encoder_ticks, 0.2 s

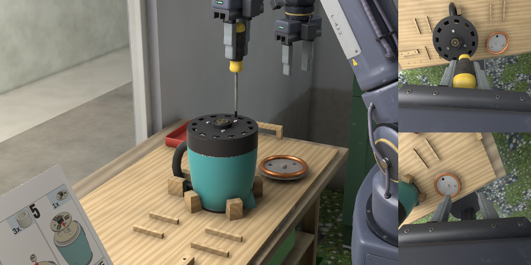R joints -38 21 -53 102 -3 60 15, 426 -290 254, 0 0 -100, -43 -90 0, 50. L joints -36 39 3 69 -19 84 28, 469 -38 349, 2 0 -100, -25 -97 -1, 29. Torso joints 580. Base. Camera -36 1041 652, 45 -81 -38, -88 -48 -2
1615,2292,1446,3208,2014,2733,2216,50,1636,2493,2086,2835,1834,3004,2372,29,580,0,0,2048

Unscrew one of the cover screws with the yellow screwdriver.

1615,2293,1446,3208,2014,2733,2216,50,1680,2493,2157,2840,1799,3007,2063,0,580,0,0,2048
